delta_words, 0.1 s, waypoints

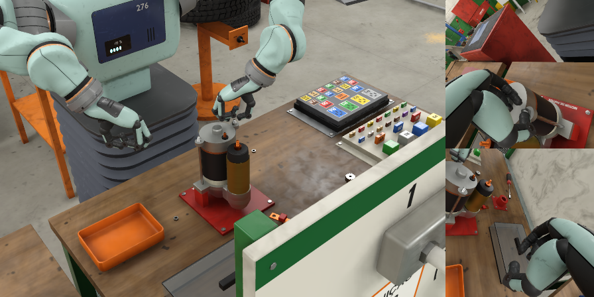R -186 543 727, 1 100 0, 98 0 -20, 8, tips 15 25 91, 15 54 92, 6 36 62. L 3 610 909, 0 100 0, 99 0 15, 6, tips 15 -26 91, 15 -53 91, 5 -37 62. Base. Camera 795, -2 60 80, 100 3 0

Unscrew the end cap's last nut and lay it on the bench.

R left 1 open 1t499500500i500500500m500500500 L up 11 tipaway 0 close 1t500501500i500500500m500500500 B500500500
